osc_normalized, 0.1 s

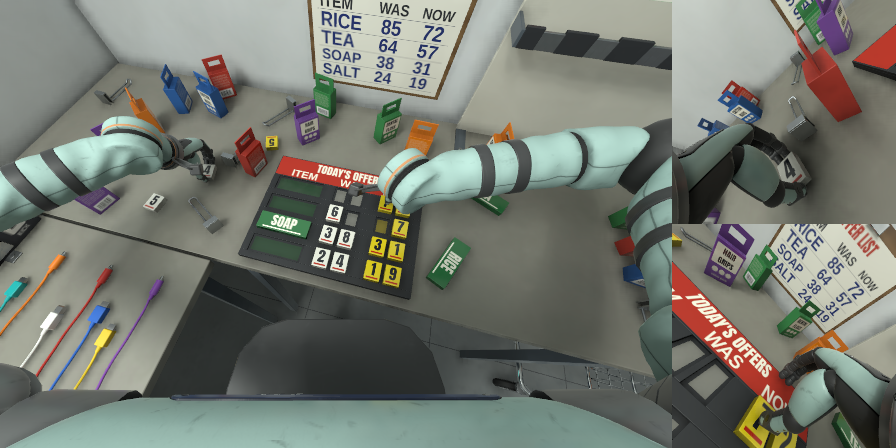R 459 -119 36, 5 -1 -100, 96 -26 5, 46, tips 12 11 104, 17 70 106, 4 70 105. L 526 306 19, 0 0 -100, -100 4 0, 33, tips 13 -16 104, 18 -61 105, 4 -61 105. Base. Head 0 54. Camera 140 1 501, 45 0 -89, 0 -100 0

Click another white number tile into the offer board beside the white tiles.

[0.003, -0.021, 0.065, -0.005, 0.003, -0.013, -0.50, 0.001, -0.010, 0.003, 0.000, 0.000, 0.000, 0.000, 0.000, 0.000, 0.004, -0.002, 0.106, 0.000, 0.000, 0.000, 0.55, 0.000, 0.000, 0.000, 0.000, 0.000, 0.000, 0.000, 0.000, 0.000, 0.000, 0.000, 0.000, 0.000, 0.000]
